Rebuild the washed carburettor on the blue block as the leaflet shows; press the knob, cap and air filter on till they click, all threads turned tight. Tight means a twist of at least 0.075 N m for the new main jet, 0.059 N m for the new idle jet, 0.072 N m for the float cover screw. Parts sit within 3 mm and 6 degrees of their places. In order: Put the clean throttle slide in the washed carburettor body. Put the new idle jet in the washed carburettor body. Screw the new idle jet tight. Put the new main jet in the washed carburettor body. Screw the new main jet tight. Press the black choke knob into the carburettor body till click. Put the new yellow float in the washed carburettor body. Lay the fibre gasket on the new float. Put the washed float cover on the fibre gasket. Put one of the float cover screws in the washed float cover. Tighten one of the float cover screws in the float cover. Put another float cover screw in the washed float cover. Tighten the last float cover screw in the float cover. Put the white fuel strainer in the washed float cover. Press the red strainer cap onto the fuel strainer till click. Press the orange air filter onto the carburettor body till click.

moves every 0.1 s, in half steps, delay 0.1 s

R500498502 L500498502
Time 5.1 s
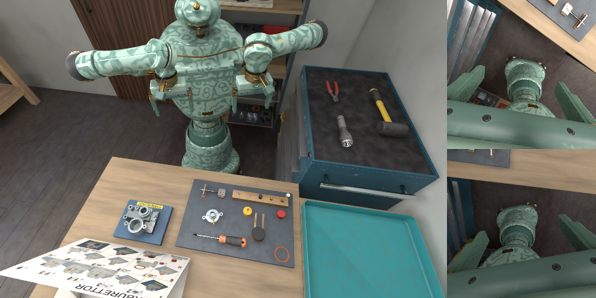C553 R455636393500600500401500483110e386598407 L524633395500600500402500483110e579590442

R500494502 L500494502
R500482502e499478508 L500484502e495476511
R498468504e500460516 L498468504e492456517
R499456506498500500500e500450518 L499454506498500500500e490448517
R498448504e502446518 L498448504e488446517
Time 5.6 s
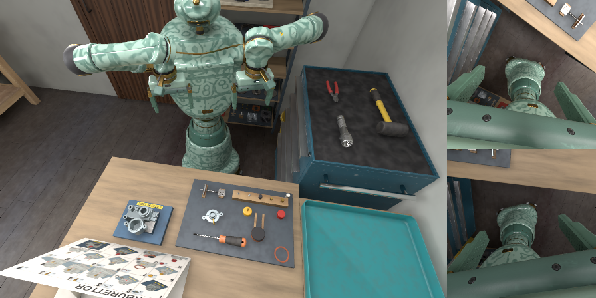C553 R455629394500600500401500483110e386590409 L524626396500600499402500483110e577581445

R500450502e502448518 L500450500e487450513
R500462500e501456514 L500460500e493458509
R500462500e501456512 L500462502e493458509
R500458500e501454512 L500460502e493456509
R500458502e503454512 L500458502e491456507
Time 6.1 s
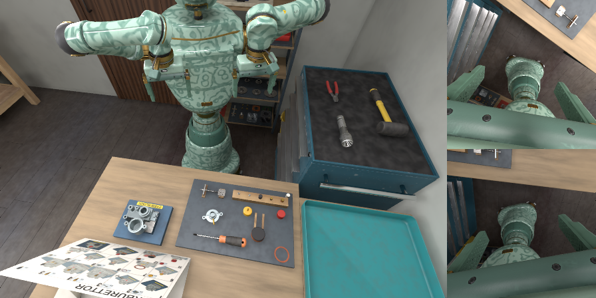C553 R455617394500600500401500483110e387576414 L524614396500600499402499483110e574568448

R500458500e503454512 L500458500e491458507
R500460500e503456512 L500460498e493460507
R500462500e503458510 L500462498e492460505
R500462500e503458510 L500462500e492460505
R500468500e503460508 L500468500e494464505
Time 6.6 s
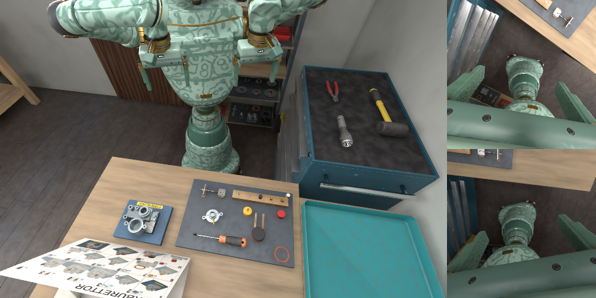C553 R455606394500600500401500483110e388564417 L524603395500600499402500483110e572557450

R500480500e500470504 L500482500e498474500
R500494498e500488500 L500494500500500500500
Re500498500
hold
R500496502500500500500
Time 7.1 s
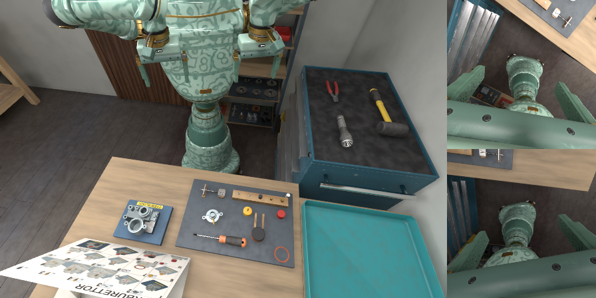C553 R455604393500600500401500483110e388560417 L524601395500600500402500483110e572554450

hold
L506496503
R500498500 L531498505
L555500509
L578498515
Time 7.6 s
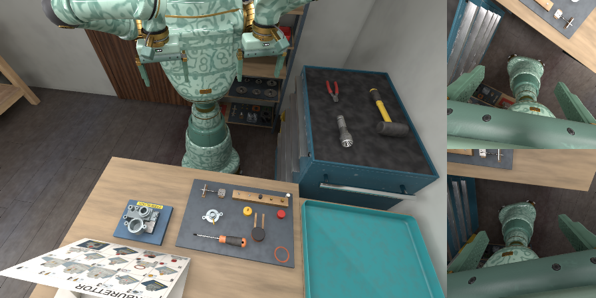C553 R455604393500600500401500483110e388560417 L531601396500600499402499483110e576555452

L592498517
L596498517
L596498517
L596498517
L596498517
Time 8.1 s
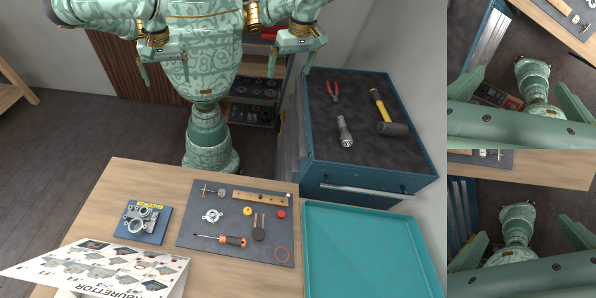C553 R455604393500600500401500483110e388560417 L557601401499600499402499483110e591560464

L596498517
L592498515
L578498513
L555498509
L527498505
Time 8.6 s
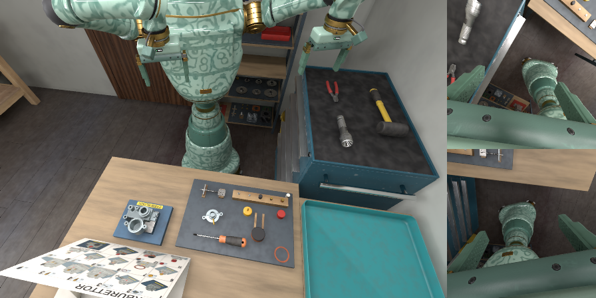C553 R455604393500600500401500483110e388560417 L579601404499600499402499483110e598565472

hold
hold
hold
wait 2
R500500502
R504500504502500498500
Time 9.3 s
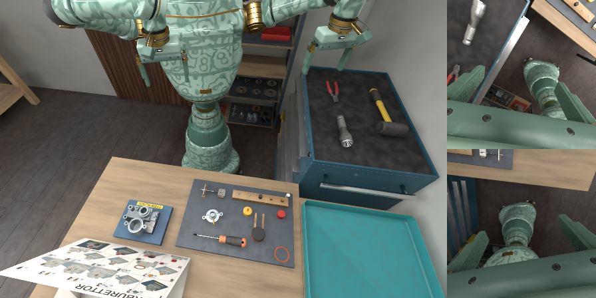C553 R455604393500600500401500483110e388560417 L580601405500600499402500483110e598566472

R511502509505500493500
R517506514507500489500e495512494
R524508518511500485500e495512494
R532506523514502481500e493518493
R539504530518502476500e493522491
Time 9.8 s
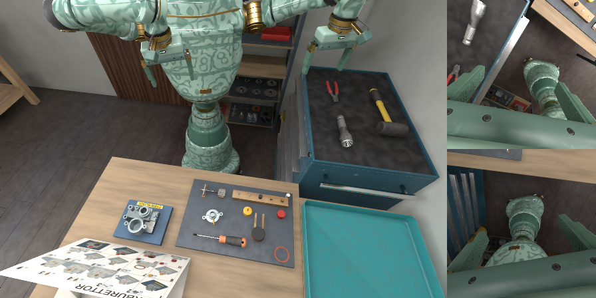C553 R462606398514599510402515485110e388563416 L580601405500600499402500483110e598565472

R544502536521504472500e493528489
R548496540525506467500e489532489
R553490545529508465500e487536489
R557480549535512463500e489538489
R557468551542516460500e485544489
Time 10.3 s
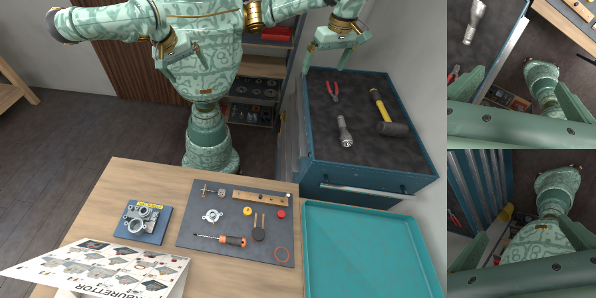C553 R475604409542586530410544499110e385572413 L580601405500600499402500483110e598566472

R555452551548518457500e487548489
R553436545556522456500e483552492
R546424538564524458500e481554494
R537410525570526459500e482556496
R525398508579530460500e478558500
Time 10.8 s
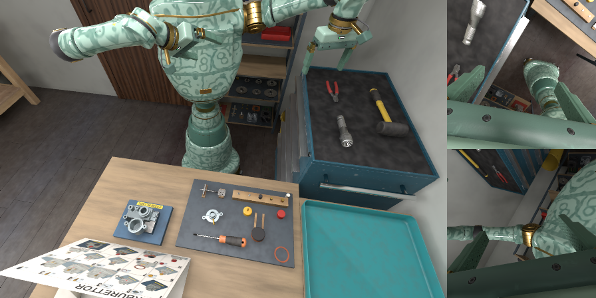C553 R489585419577539551437562547110e381585411 L580601405500600499402500483110e598565472

R513392487587530464500
R499392464595530467500
R484400439603528468500
R468412417608526472500
R456434398612524475500
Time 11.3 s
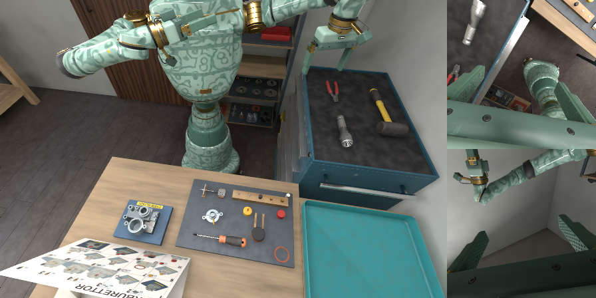C553 R487558407591472530470505595110e375601413 L580601405500600499402499483110e598565472

R447462383616522477500
R442496375621518480500
R438528377623514482500
R435560386623512482500
R436592400623510486500e475554537
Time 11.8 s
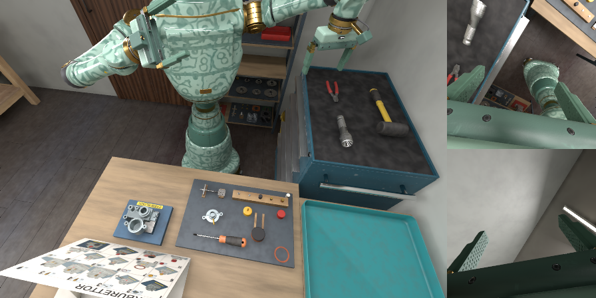C553 R471560374584457467477416549110e366616420 L580601405500600499402499483110e598565472

R442616423621508488500
R447638451620508493500e476544538
R447654475618508497500e476540540
R450662499611510502500e478536540
R451662517599514507500e484536540
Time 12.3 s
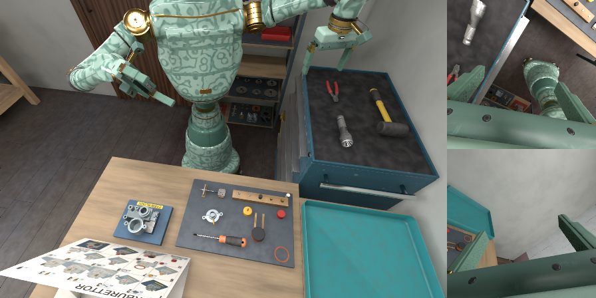C553 R456599363578510439470420449110e360627431 L580601405500600499402499483110e598566472

R448658525588518514500e489534535
R443650534576520521500e493534533
R436642542571522523500e495532533
R431630551565522524500e495530535
R429616557559522527500e495528533
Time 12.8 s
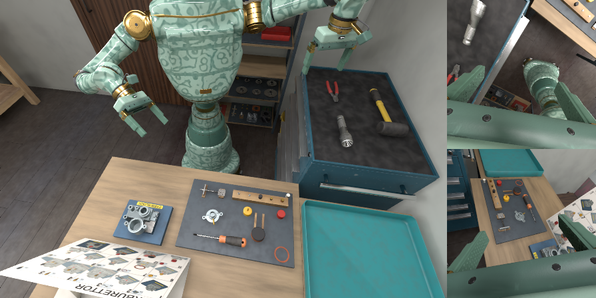C553 R439639373561563452465467413110e357637442 L580601405500600499402499483110e598565472

R428604563553520527500e497524532
R426590563549520527500e495520533
R426578563543520528500e495516531
R427568561537518529500e495516531
R429556557533516527500e495512529
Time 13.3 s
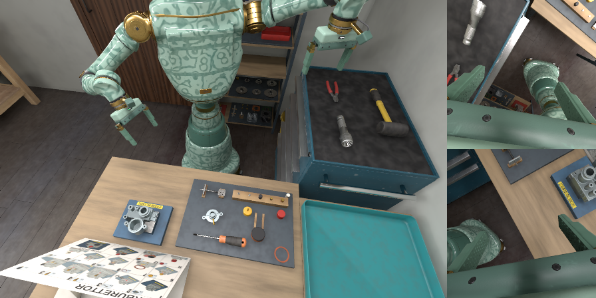C553 R419663390534591476452495412110e356643452 L580601405500600499402499483110e598565472

R433546553529514525500e495508527
R436540548524512524500e495508527
R442532544520510522500e494506525
R447526539516508521500e494502521
R453520533512506519500e496502518
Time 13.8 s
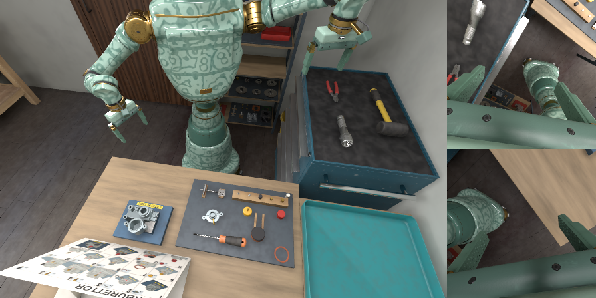C553 R403673403514599493443502418110e354645460 L580601405500600499402499483110e598565472

R458516526510506517500e495500515
R466512521509506515500e497498510
R474508519507504511500e497498508
R481506514505502508500e497500508
R487504509503502506500e498500504
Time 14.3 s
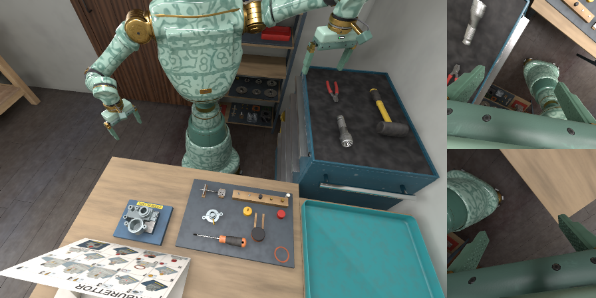C553 R394676409502600499440501420110e354646464 L580601405500600499402500483110e598566472

R492500503e498498502
R496500502e500498500
Re500498500
hold
hold
hold
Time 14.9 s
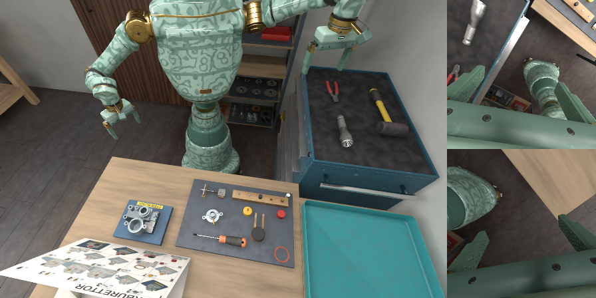C553 R393676409500600500439500421110e353646465 L580601405500600499402500483110e598565472

B502500502
B505500506
B509499510
L502500498 B512499513
B515500516
B518499519
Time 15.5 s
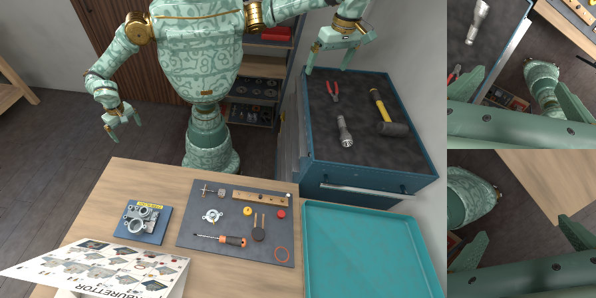C553 R397676402500600500442500419110e356646454 L584601404500600499402500479110e600565472

B520499523
B523499526
B525499527
B526499529
B528499531
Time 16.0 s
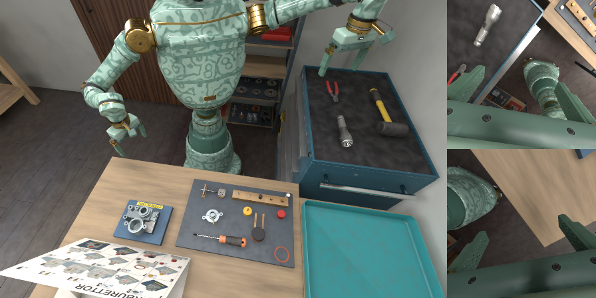C553 R409676383500600500450500414110e363646430 L595601403500600499405500470110e604565472

B530499532
B530499533
B530499534
B531499534
B531499533
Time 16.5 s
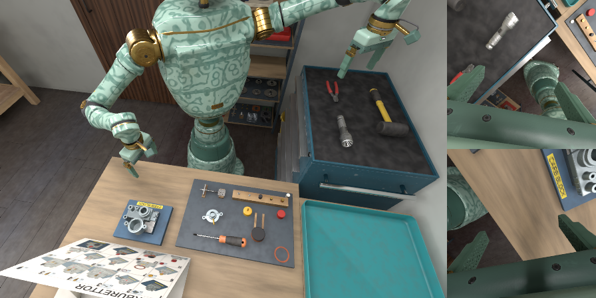C553 R427676359500600500461500408110e376646400 L609601403500600499409500458110e610565473

B530499532
B528499531
B527499530
R500498502 B526499529
B524499526
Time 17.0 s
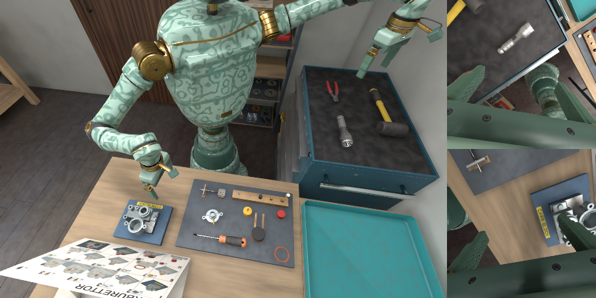C553 R448676339500600500473500404110e392646374 L623601405500600499415500447110e615565474

B521499523
B518499520
B516500517
B513500514
B509499511
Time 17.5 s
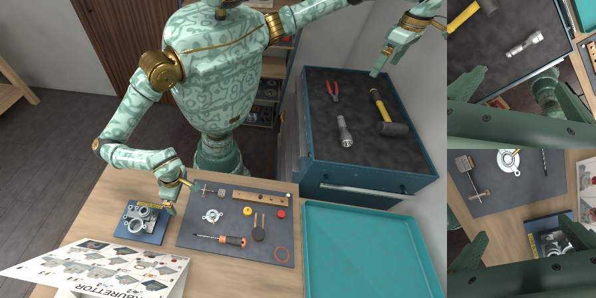C553 R463676327500600500481500402110e403646359 L633601407500600499420500440110e618565475

B506499507
B503500503
hold
hold
hold
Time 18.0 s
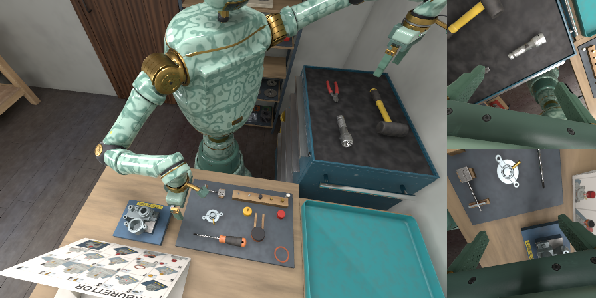C553 R466676325500600500482500402110e405646356 L634601407500600499421500439110e619565476

hold
R506512518e497502506
R513524535500500500460e495504511
R519536552500500500460e494508517
R524546564500498500469e500522526
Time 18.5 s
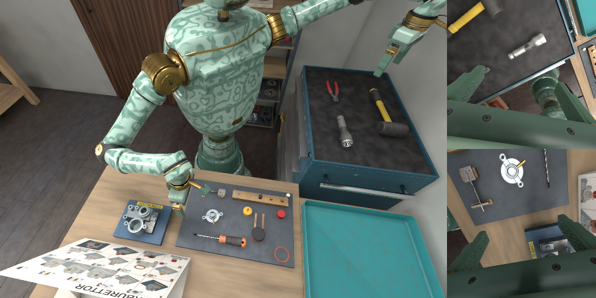C553 R468680330500600500482500402080e404647358 L634601407500600499421500439110e619565476

R527552570e512540539
R525552572e517548551
R525552568e520550558
R522554560e522550564
R514552539500498500500e520540560
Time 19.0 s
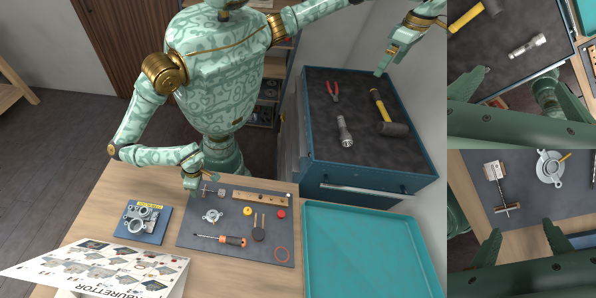C553 R475695349500600500483500401064e409659373 L634601407500600499421500439110e619565476

R506542520e515526549
R501524506
hold
hold
hold
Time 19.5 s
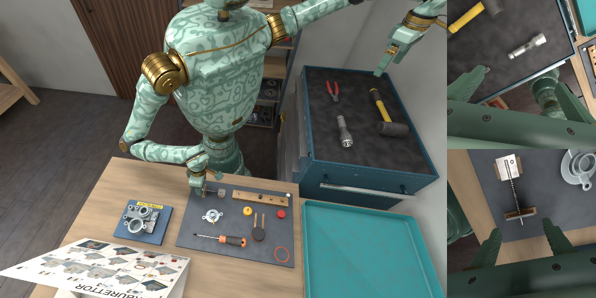C553 R476702353500600500484500401064e410663380 L634601407500600499421500439110e619565476

hold
R502514500
R504528500
R504534500
R504534502
R502526500
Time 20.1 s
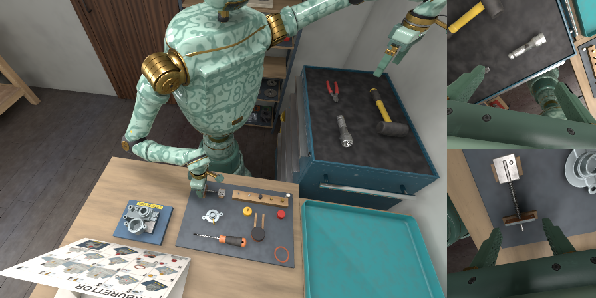C553 R477709353500600500484500401064e412665383 L634601407500600499421500439110e619565476

R500516500
R500508500
R500504502
hold
R500500500
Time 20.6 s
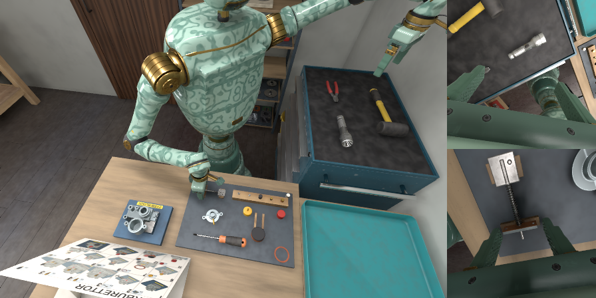C553 R477712353500600500484500401064e412665384 L634601407500600499421500439110e619565476

R500500500500500500460e505504506
R500500500500500500460
R498500500500500500460
R498500500500500500490
R500500500500500500490
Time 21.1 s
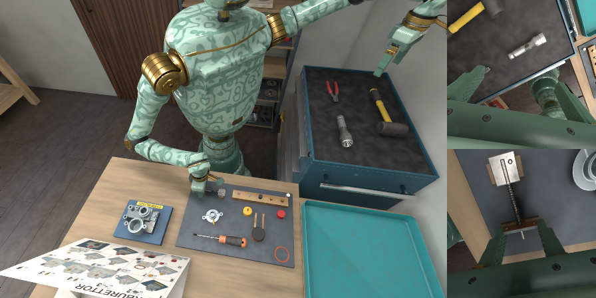C553 R477712353501600500484500401048e413666385 L634601407500600499421500439110e619565476

R500500500500500502490
hold
R500500500500500500500
hold
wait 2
R498480500
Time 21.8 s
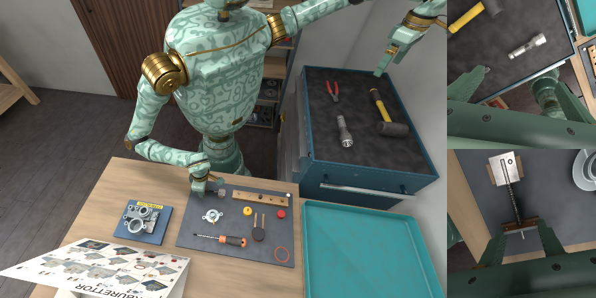C553 R477712353500600500484500401048e413666385 L634601407500600499421500439110e619565476

R496456500
R489434495
R477424488
R453434474e456454458
R432448462e444450485
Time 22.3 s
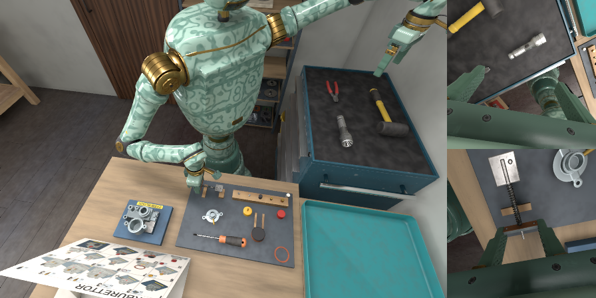C553 R471696350500600500484500401048e406658376 L634601407500600499421500439110e619565476

R418462460e443452509
R412470460e448460527
R410474464e457470538
R409476469e466476545
R405480473e474482549
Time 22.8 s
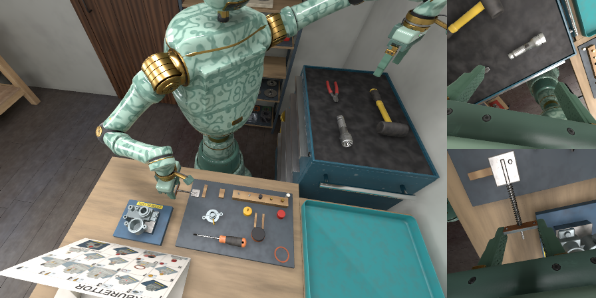C553 R448687339501600500484500401048e393649384 L634601407500600499421499439110e619566476

R403482475e481486550
R402482479e486490546
R402482481e490494539
R402484483e493494533
R400484483
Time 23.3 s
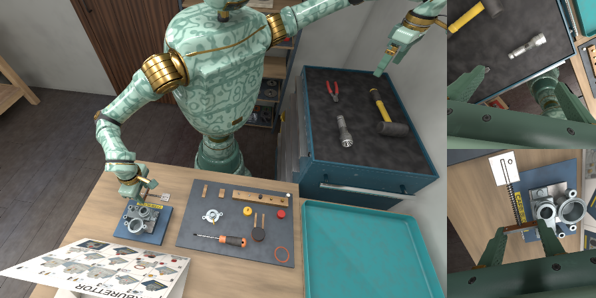C553 R422682333501600500484501401048e389646396 L634601407500600499421500439110e619565476

R400484485e486480519
R402486487498502502500e485480515
R402486487e493490509
R407486489e498496500
R423488491500500502500e498496496
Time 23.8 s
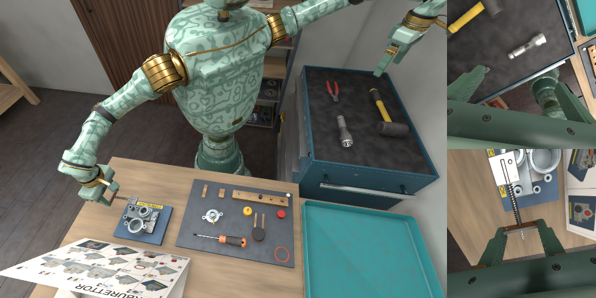C553 R395678329501600500484500401048e387643399 L634601407500600499421500439110e619565476

R443492493e493490495
R470496497
R490498499
R498498500
hold
R498502500
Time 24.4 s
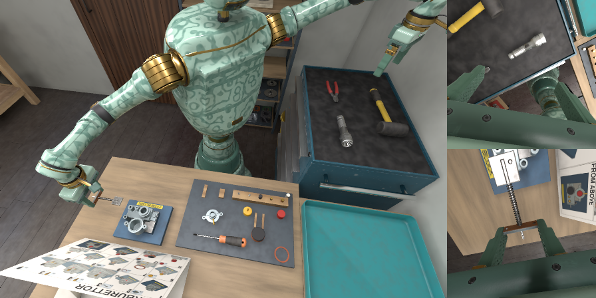C553 R388676328500600500484500401048e386641399 L634601407500600499421500439110e619565476

R492514503
R486530505
R479546508
R477558510
R481570508e552560501
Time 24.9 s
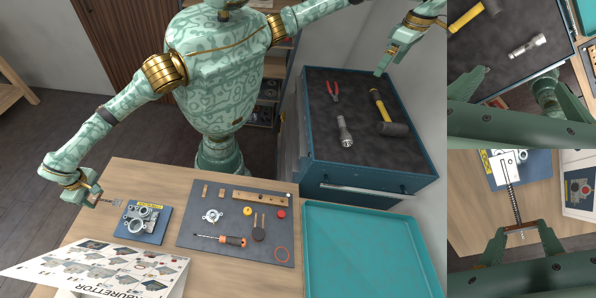C553 R384684330500600500484500401048e392649400 L634601407500600499421500439110e619565476

R486578505e560562496
R494572505e552548495
R500560502e540534496
R506540499e526520498
R512522499e516512500
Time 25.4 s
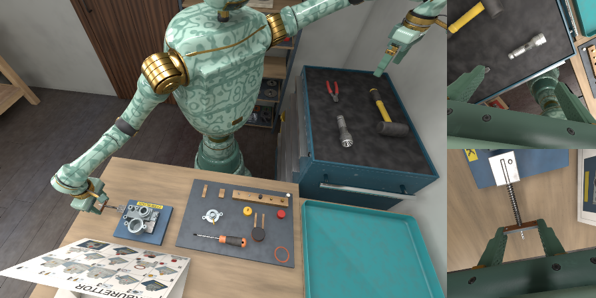C553 R381703330501600500484500401048e404661399 L634601407500600499421500439110e619565476

R508508499
hold
R500500500
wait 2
R504498500
R508500499
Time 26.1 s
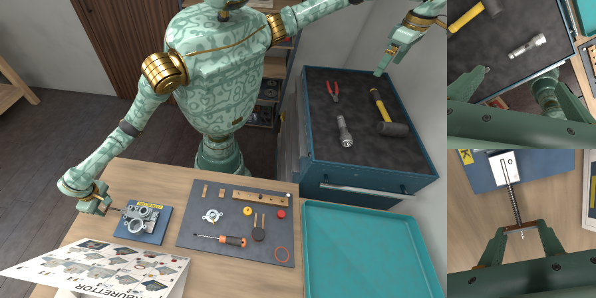C553 R383705330500600500484500401048e405662399 L634601407500600499421500439110e619565476

R508500499
R508498499
R500500500
hold
R500498500
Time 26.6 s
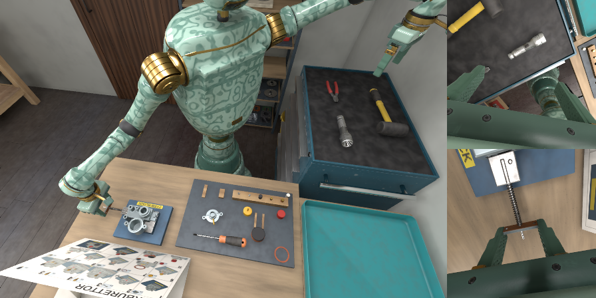C553 R384705330500600500484500401048e405662399 L634601407500600499421500439110e619565476

hold
hold
hold
R498498500500500498500
R496498500
R494498503
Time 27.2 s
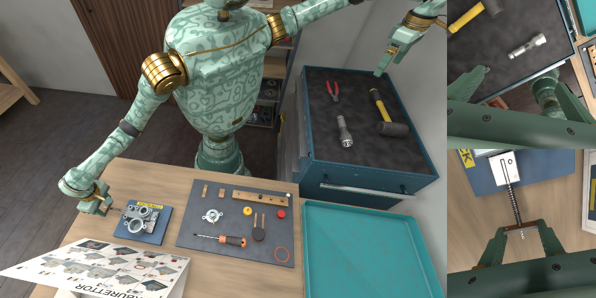C553 R383705330501600500484500401048e405661399 L634601407500600499421500439110e619565476

R496496502
hold
R500498500
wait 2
R502498500
R504498500
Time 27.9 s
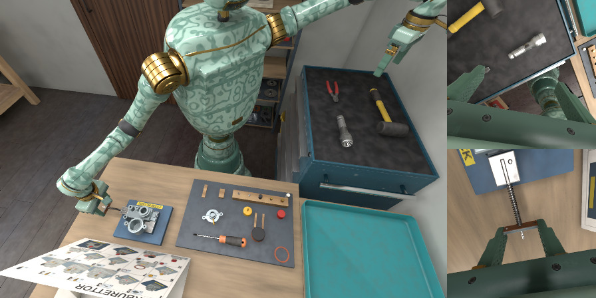C553 R383704330501600500484500401048e404661399 L634601407500600499421500439110e619565476

R506500499
R508500499
R510500499500498498500
R510498499
R506498499500500500500
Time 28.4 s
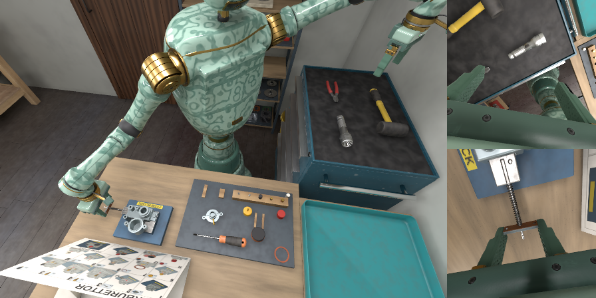C553 R385704330501600500485500401048e405661399 L634601407500600499421500439110e619565476

hold
hold
R512500499
R526498496
R538498494
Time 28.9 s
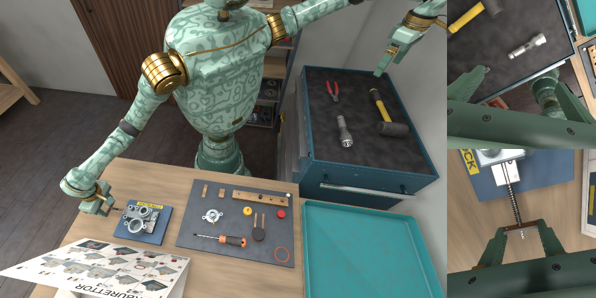C553 R387704329501600500484500401048e405662399 L634601407500600499421500439110e619565476

R546498494
R548498493
R547498491e511508493
R543498492e511508493
R536496495e508504495
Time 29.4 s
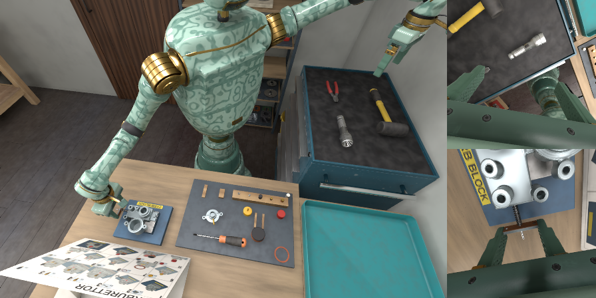C553 R400704327500600500484500401048e408664398 L634601407500600499421500439110e619565476

R526494498
R518494498
R514496499
R510494499
hold
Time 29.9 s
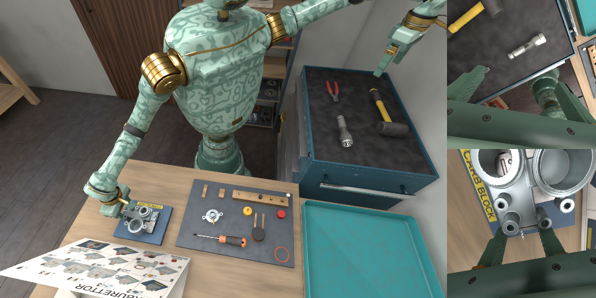C553 R405704327500600500484500401048e409664398 L634601407500600499421500439110e619565476

hold
hold
R502496502500500500500
hold
hold
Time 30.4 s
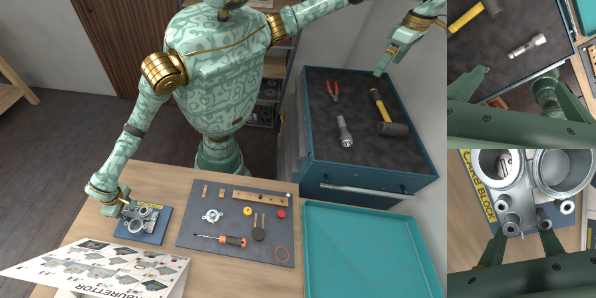C553 R405704327500600500484500401048e409664398 L634601407500600499421500439110e619565476

hold
R500496502
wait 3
R502496500500500500514
R500498500
R500500502
hold
